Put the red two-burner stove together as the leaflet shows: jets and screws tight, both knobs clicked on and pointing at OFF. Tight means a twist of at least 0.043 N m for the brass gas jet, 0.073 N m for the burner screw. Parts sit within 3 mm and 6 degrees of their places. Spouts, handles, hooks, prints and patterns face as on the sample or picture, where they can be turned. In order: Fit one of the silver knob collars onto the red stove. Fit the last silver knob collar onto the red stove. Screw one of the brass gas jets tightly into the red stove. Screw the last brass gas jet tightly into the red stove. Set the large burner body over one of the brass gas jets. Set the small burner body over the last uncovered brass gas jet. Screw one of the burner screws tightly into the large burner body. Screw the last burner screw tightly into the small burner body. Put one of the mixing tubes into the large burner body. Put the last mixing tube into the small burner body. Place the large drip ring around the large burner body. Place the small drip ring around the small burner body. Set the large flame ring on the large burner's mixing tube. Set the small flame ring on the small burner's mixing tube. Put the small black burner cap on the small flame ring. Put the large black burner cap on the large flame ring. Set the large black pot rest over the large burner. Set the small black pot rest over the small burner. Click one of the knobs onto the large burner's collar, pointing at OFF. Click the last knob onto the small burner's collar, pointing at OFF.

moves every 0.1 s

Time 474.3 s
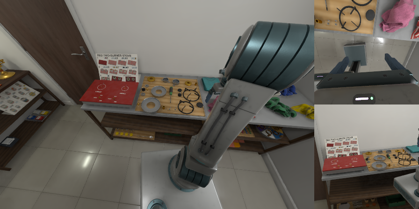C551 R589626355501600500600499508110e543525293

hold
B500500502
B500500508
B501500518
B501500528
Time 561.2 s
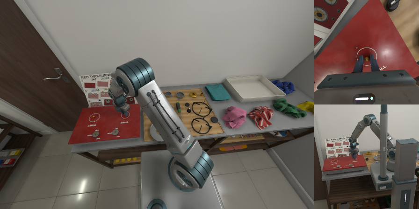C551 R435672363500600500591500459020e481553317

R500500500500444500500
R501500500500443500500
R500500500500447500500
R501500500500466500500
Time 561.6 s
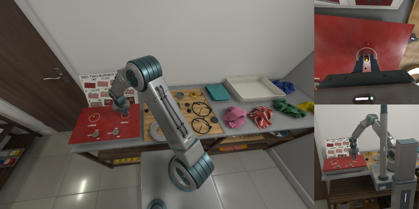C551 R436672363500600500596500528020e487553323

R500500499500487500500
R500500499500498500500
R500500500500500500480
hold
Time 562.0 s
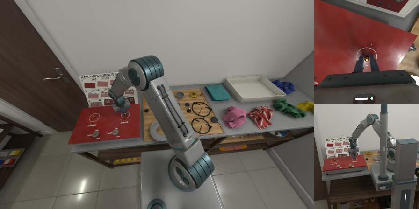C551 R435672363500600500588500547013e487553324

hold
hold
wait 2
R500500500500522500500
R500500500500544500500e491498491
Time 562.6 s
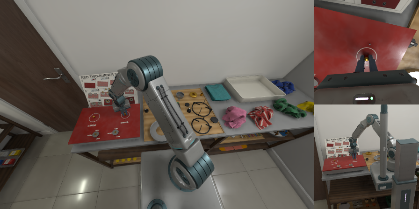C551 R435672363500600500596500529013e487553323

R500500500500556500500
R500500500500556500500
R500500500500556500500
R500500500500557500500
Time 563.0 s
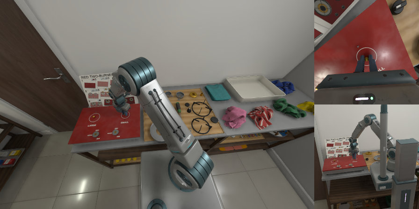C551 R435672363500600501588501452013e481553318

R500500500500557500500
R500500500500556500500
R500500500500556500500
R500500500499554500500
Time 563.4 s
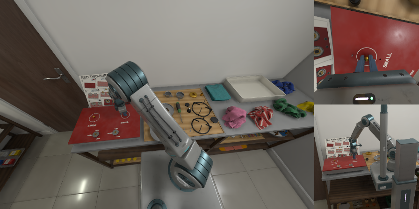C551 R435672363500600501527501404013e475553311

R500500500499542500500
R501500500501483500500
hold
hold
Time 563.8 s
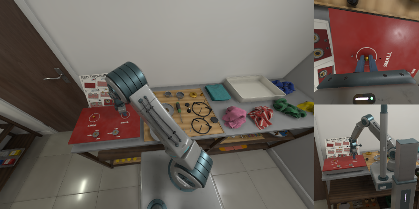C551 R435672363500600501532501405013e475553311

hold
hold
R500500500500512500500
R500500500500523500500
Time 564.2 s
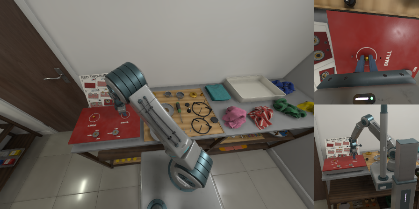C551 R435672363500600501522501403013e474553310

R500500500500529500500
R500500500500528500500
R501500500500518500500
R501500500500507500500
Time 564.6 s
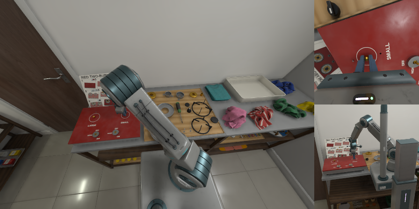C551 R435672363500600501492501400013e472554308

hold
hold
R501500500500510500500
R501500500500518500500
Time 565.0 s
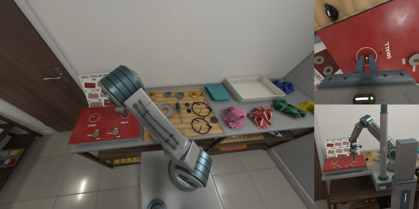C551 R435672363500600501483501401013e471554307

R500500500500515500500
hold
hold
R500500500500501500520
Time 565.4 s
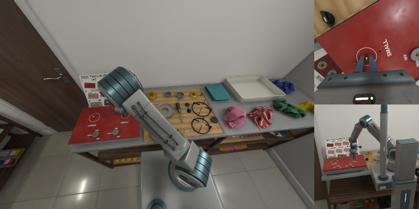C551 R435672363500600501474501403013e470554306

hold
hold
hold
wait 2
R502484501500499500500
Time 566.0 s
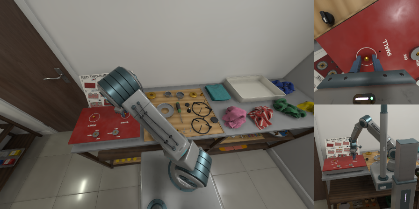C551 R436672363500600501474501404033e470554306

R507471504500497500540
R524473514500491501540
R543488524500485500540
R554499531500482500519
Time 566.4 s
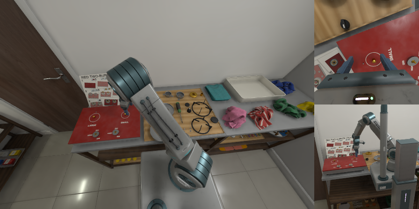C551 R447664369500600501488501401090e478549308

R556503531500481500500
R556505531500480500500
R557506532500480500500
R556505532500481500500
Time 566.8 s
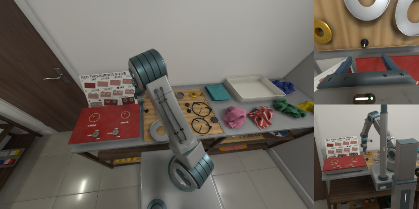C551 R471666382499600501516501401091e490547318

R556505532500481500500
R556505532500480500500
R556506532500480500500
R557505532500480500500
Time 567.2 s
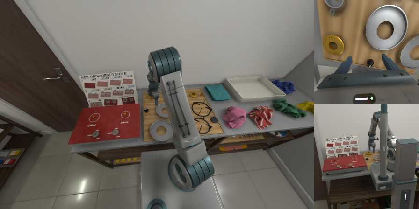C551 R494668395499600500543500410091e503550329

R556504532500480500500
R556505532500481500500
R556505532500481500500
R556505532501480500500
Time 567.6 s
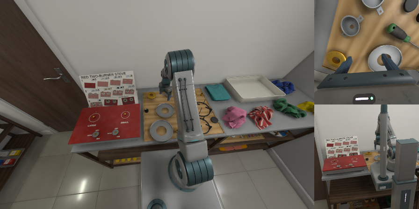C551 R517670408499600499566500425091e517555338

R557505532501480500500
R556505531501481500500
R555506531500481499500
R550506529500482500500
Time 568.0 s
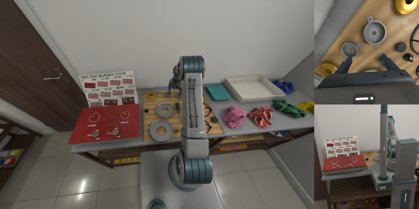C551 R540672421500600499584500446091e531564346

R544506525500484500500
R534509519501488500500
R524513514501492499500
R513514508501496500500
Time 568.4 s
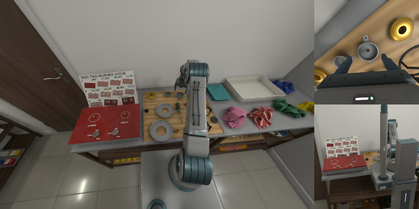C551 R553676428500600500591500459091e541573351

R505513503500498500500
R501510500
R499509500
R499505500
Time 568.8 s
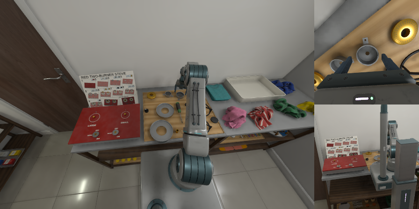C551 R553681428500600500592500460091e542577353

hold
hold
R500500500
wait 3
R501505499
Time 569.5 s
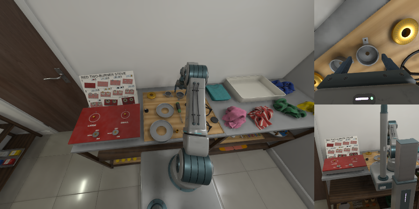C551 R553681428500600500592500460091e542577353

R502510498501501500500
R502513498
R501512499
R500511500
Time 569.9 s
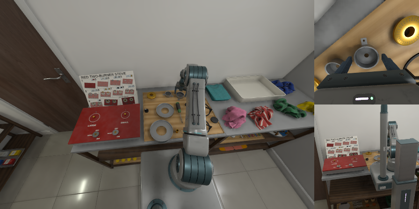C551 R554686427500600500591500459091e542579354

R500509501
R500506500
hold
hold
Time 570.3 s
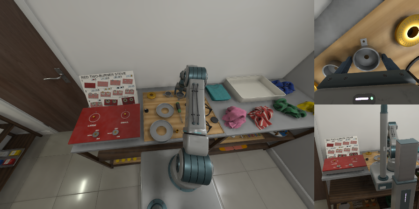C551 R554688428500600501591500459091e543581354

hold
R500499500500500500460
R500500500500500500460
R500500500500500500460
R500500500500500500490
R500500500500500500490
R500500500500500500490
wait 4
